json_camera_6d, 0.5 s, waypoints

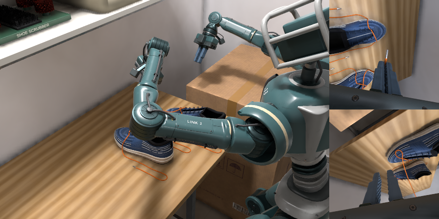R 161 -239 1546, -40 91 10, 61 35 -71, 14. L -84 -87 1212, -30 55 78, -52 -78 35, 2. Base. Camera 919, -3 -82 -57
{"right": {"position": [0.161, -0.239, 1.546], "rotation": [0.683, 0.217, 0.698, 0.614, 0.347, -0.709], "gripper": 0.014}, "left": {"position": [-0.084, -0.087, 1.212], "rotation": [-0.796, 0.301, -0.526, -0.524, -0.776, 0.349], "gripper": 0.002}, "base": [0.000, 0.000, 0.000]}

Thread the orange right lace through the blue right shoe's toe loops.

{"right": {"position": [0.161, -0.239, 1.546], "rotation": [0.683, 0.217, 0.698, 0.614, 0.347, -0.709], "gripper": 0.014}, "left": {"position": [-0.165, 0.009, 1.117], "rotation": [-0.474, 0.517, -0.713, -0.840, -0.509, 0.190], "gripper": 0.000}, "base": [0.000, 0.000, 0.000]}
